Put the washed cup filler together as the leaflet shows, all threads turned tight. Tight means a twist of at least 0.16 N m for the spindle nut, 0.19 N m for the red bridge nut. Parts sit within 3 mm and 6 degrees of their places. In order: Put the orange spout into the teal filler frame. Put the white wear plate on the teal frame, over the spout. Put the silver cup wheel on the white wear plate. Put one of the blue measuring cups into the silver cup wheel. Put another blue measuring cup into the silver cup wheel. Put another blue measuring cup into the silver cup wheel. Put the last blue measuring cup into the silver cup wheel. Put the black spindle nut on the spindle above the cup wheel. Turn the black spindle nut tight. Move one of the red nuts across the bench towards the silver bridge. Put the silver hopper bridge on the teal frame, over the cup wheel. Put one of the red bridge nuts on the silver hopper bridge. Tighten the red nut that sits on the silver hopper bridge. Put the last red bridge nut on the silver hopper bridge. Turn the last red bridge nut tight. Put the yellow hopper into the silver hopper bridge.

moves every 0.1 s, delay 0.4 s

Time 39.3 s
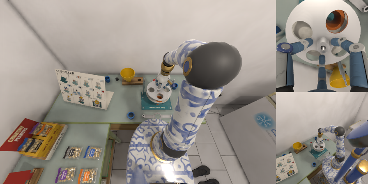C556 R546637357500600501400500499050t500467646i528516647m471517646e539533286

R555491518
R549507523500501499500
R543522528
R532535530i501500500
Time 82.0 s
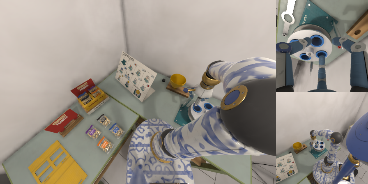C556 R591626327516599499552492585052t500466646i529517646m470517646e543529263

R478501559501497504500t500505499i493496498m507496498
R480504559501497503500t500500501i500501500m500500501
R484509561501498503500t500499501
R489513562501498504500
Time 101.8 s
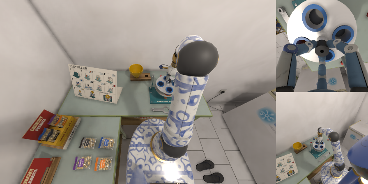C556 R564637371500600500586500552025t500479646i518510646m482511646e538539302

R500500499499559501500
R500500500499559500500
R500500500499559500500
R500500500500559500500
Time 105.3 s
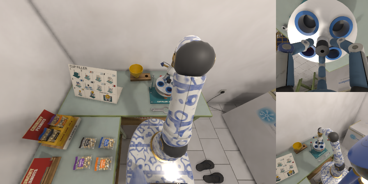C556 R564637371500600500582500558043t500470646i525515646m475515647e539539301

R500500500500442500500
R500500500500441500500
R500500500501441500500
R501500500501441500500
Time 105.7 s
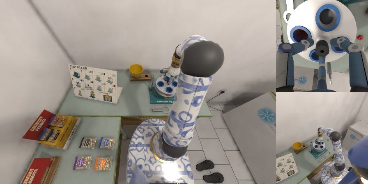C556 R564637371500600500506500600043t500470646i525515646m475515647e543539300

R500499499500441500500
R500499500500441500500
R500500500500441500500
R500500500500442500500t500502500i498499500m503498500
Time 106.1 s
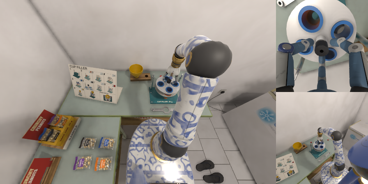C556 R564638371500600501425500567043t500470646i525515646m475515647e547538299

R500500500500441500500t500507500i493496500m508496500
R500500500500445500500t500511500i490494500m511494500e504501498
R500500500501466500500t500511500i490494500m511494500
R500499500501493500500t500511500i490494500m504497500
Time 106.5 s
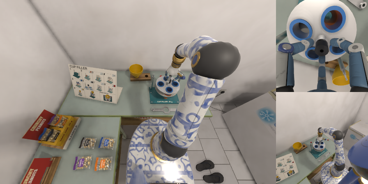C556 R564638371500600500401500483043t500471646i525515646m475515647e551539298

R500500499500523500500t500503498i495497497m506497496
R500501500499547500500t500507495i490494493m512493492
R499501500499557500500t500510493i486492490m516490490
R500500500500559500500t500512494i485492491m517490491
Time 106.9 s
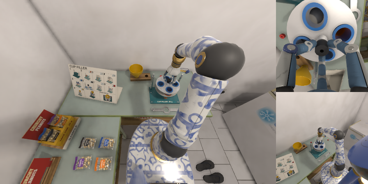C556 R564637371500600500430500429027t500478647i519511648m481511648e552539298

R500499499500560500500i484493492
R500499499500560500500
R500499499500558500500
R500499499500559501500
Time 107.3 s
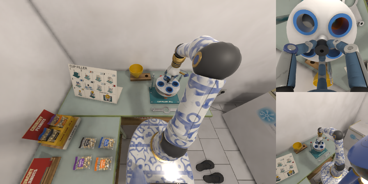C556 R564637371500600500401500489026t500478646i518509646m483510646e549539299

R500499499499559501500
R500499499499559500500
R500499499499559500500m516489491
R500499499500559500500
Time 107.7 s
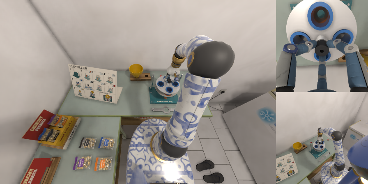C556 R564637371500600501430500571026t500479646i518510646m483511646e546538299

R499500499500559500500
R499500499500559500500
R500500500499559501500
R500500499499559501500
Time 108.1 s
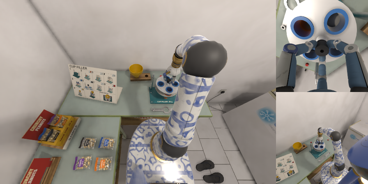C556 R564637371500600500513500599025t500479646i518510646m483511646e542539300

R499500499500558500500e486502503
R499500500500559500500
R499500500499559500500i483493492m515488492
R500500500499559500500
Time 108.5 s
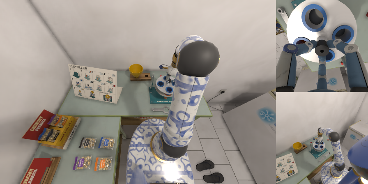C556 R564638371500600500586500552025t500479646i518510646m483511646e538539302

R499500500500559500500
R499500500500559500500
R500500500499559500500
R500500500499560500500
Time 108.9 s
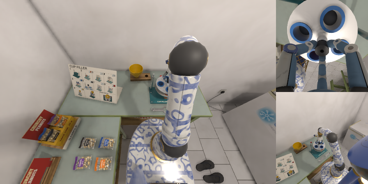C556 R564637371500600500594500465025t500479646i518510646m483511646e532541303

R500500500499558500500
R500500500499554500500t500509496i488495494m512491494
R500500500500534500500t500503499i496498498m504497498
Rt500499500i501500500m500501500
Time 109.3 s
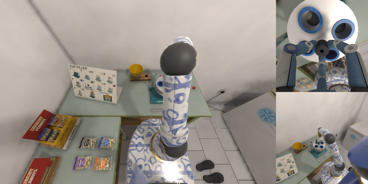C556 R564637371500600500531500405025t500479646i518510646m482510647e527543305

R500500500500502500500t500499500i501501500m499501500
Rt500498500i501501500m498501500
Rt500498500i501501500
Rt500494500i505503500m494503500
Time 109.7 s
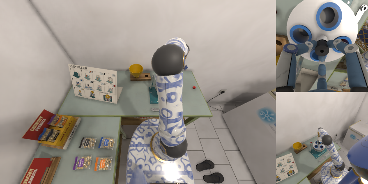C556 R564637371500600500468500405027t500478646i519511646m482511647e523544307

Ri505503500
hold
hold
hold
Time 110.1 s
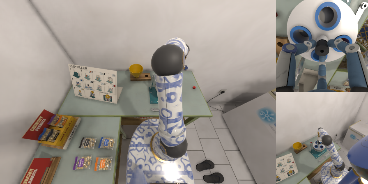C556 R564637371500600500468500405031t500476646i521512646m480512647e523544307

hold
R500500499500476500500
R500500499500453500500
R500499500501445500500
R500499500501444500500
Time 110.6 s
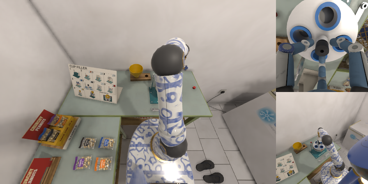C556 R564637371500600500468500405042t500471646i525514646m475515647e523544307

R500499500501444500500
R500500500501444500500
R500499500501444500500
R500499500500444500500
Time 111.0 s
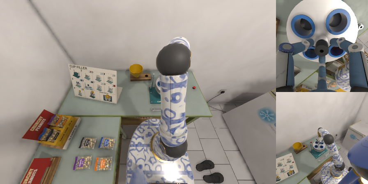C556 R564637371500600500534500406042t500471646i525514646m475515647e529542305

R500500500500444500500
R500500500501445500500
R500499500501445500500
R500499500500445500500
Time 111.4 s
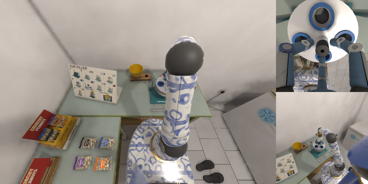C556 R564637371500600500593500464042t500471646i525514646m475515647e534540303

R500500500500444500500
R500500500501444500500
R501499499501444500500
R501500499500444500500
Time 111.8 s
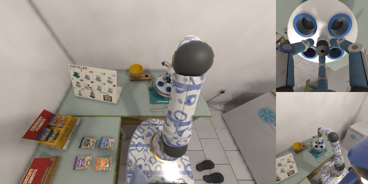C556 R564637371500600500589500546042t500471646i525514646m475515647e538539301

R500500500500444500500
R500500500500444500500
R500500500500445500500
R500499500500445500500
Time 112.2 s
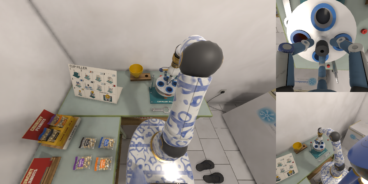C556 R564637371500600501524499597042t500471646i525514646m475515647e543539300

R500499500500444500500
R500500500500444500500
R500500500501444500500
R500500500501445500500t500502500i498499500m503498499
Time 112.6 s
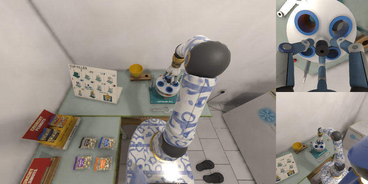C556 R564637371500600500442500582042t500471646i525514646m475515647e546539299

R500500500500445500500t500507500i493496500m508495499
R500500500500448500500t500511500i490494500m511493499
R500500500500468500500t500511500i490494500m510494500
R500500499500493500500t500504500i492496500m502499500
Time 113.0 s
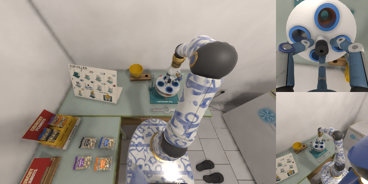C556 R564637371500600500400500510042t500471646i525514646m475515647e550539298

R499500500500522500500t500504497i495497496m507497496
R499501500500545500500t500509495i489493493m514494492
R500501500500555500500t500513493i485492490m517490490
R500500499500557500500
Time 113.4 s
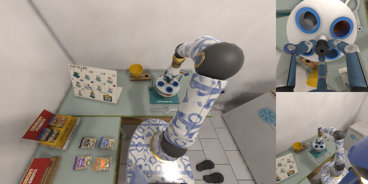C556 R564637371500600500412500453028t500478648i518511648m480511648e552539298

R500499499500556500500i484494492m514489492
R500499499499556500500t500511495e488500503
R500499499499555500500
R500499499500556500500
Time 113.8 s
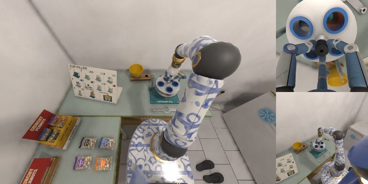C556 R564638371500600500401500517026t500479646i519509646m483512646e549539299

R500499499500556500500
R500499499499556501500
R500499499499556501500
R499500499500556500500
